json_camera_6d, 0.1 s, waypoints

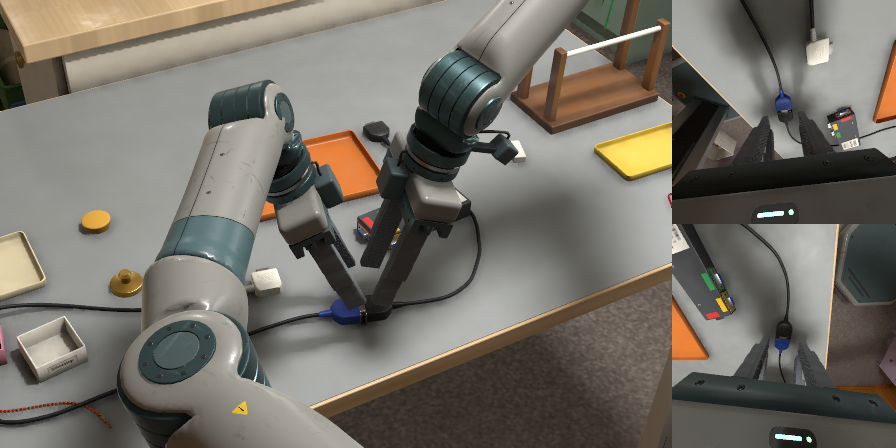R 50 62 1158, -31 76 57, 18 64 -75, 54. L 14 65 1152, 38 65 65, -18 -64 75, 54. Camera 860, 0 -76 -65
{"right": {"position": [0.050, 0.062, 1.158], "rotation": [0.935, 0.130, 0.331, 0.176, 0.639, -0.749], "gripper": 0.054}, "left": {"position": [0.014, 0.065, 1.152], "rotation": [-0.906, 0.404, 0.127, -0.180, -0.639, 0.748], "gripper": 0.054}}

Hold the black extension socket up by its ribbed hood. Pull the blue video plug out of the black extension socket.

{"right": {"position": [0.050, 0.061, 1.157], "rotation": [0.935, 0.129, 0.331, 0.177, 0.639, -0.749], "gripper": 0.054}, "left": {"position": [0.014, 0.064, 1.152], "rotation": [-0.906, 0.405, 0.127, -0.181, -0.639, 0.748], "gripper": 0.054}}
